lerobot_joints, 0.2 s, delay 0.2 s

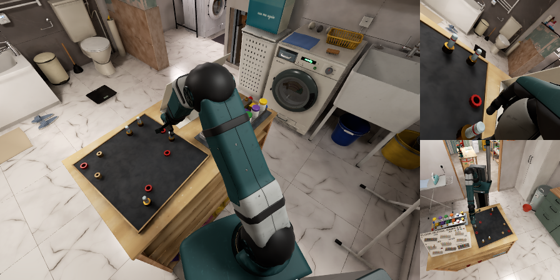R joints -13 41 103 0 0, 649 147 81, 1 0 -100, 98 22 1, 27, tips 16 18 124, 15 76 125, 6 44 74. Torso joints 713. Base. Head -18 52. Camera 11 149 778, 59 -19 -79, -31 -95 0
{"j1.pos": -12.6, "j2.pos": 40.6, "j3.pos": 102.5, "j4.pos": -0.5, "j5.pos": 0.1, "grip.pos": 28, "thumb_x.pos": 15.5, "thumb_y.pos": 17.7, "thumb_z.pos": 124.3, "index_x.pos": 15.4, "index_y.pos": 76.1, "index_z.pos": 125.3, "middle_x.pos": 6.5, "middle_y.pos": 43.6, "middle_z.pos": 73.8, "t1.pos": 712.7, "forward.pos": 0.0, "left.pos": 0.0, "turn_left.pos": 0.0, "pan.pos": -18.2, "tilt.pos": 51.8}

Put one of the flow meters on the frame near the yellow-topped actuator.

{"j1.pos": -12.7, "j2.pos": 43.1, "j3.pos": 102.3, "j4.pos": -2.8, "j5.pos": 0.1, "grip.pos": 17, "thumb_x.pos": 15.5, "thumb_y.pos": 25.4, "thumb_z.pos": 123.1, "index_x.pos": 15.5, "index_y.pos": 67.2, "index_z.pos": 124.3, "middle_x.pos": 5.5, "middle_y.pos": 43.6, "middle_z.pos": 74.1, "t1.pos": 712.8, "forward.pos": 0.0, "left.pos": 0.0, "turn_left.pos": 0.0, "pan.pos": -18.1, "tilt.pos": 51.8}
